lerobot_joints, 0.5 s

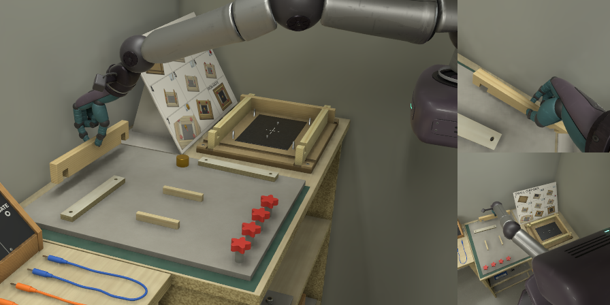R joints -24 84 -40 38 41 30 4, 817 147 89, 0 0 -100, 100 -6 0, 5, tips 15 33 124, 16 61 125, 7 44 68, -10 40 60, -21 39 55. Torso joints 845. Base. Camera 134 1230 630, 29 -87 -41, -94 -34 4
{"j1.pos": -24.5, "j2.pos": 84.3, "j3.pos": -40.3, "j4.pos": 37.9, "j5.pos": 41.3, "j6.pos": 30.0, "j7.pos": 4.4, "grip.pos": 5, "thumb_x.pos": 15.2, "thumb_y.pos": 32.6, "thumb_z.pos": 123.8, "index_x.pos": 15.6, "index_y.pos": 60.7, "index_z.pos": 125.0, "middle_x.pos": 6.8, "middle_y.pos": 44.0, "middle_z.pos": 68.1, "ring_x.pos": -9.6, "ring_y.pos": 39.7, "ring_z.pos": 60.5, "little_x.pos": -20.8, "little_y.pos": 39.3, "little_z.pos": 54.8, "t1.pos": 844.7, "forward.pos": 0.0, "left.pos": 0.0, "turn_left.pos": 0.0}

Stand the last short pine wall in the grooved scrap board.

{"j1.pos": -39.9, "j2.pos": 73.2, "j3.pos": -51.1, "j4.pos": 69.9, "j5.pos": 43.6, "j6.pos": 30.8, "j7.pos": 23.0, "grip.pos": 0, "thumb_x.pos": 16.0, "thumb_y.pos": 43.4, "thumb_z.pos": 120.3, "index_x.pos": 17.4, "index_y.pos": 49.4, "index_z.pos": 121.4, "middle_x.pos": 6.9, "middle_y.pos": 44.0, "middle_z.pos": 63.9, "ring_x.pos": -9.6, "ring_y.pos": 40.2, "ring_z.pos": 57.8, "little_x.pos": -21.1, "little_y.pos": 40.7, "little_z.pos": 51.3, "t1.pos": 844.3, "forward.pos": -0.2, "left.pos": 0.2, "turn_left.pos": 0.0}
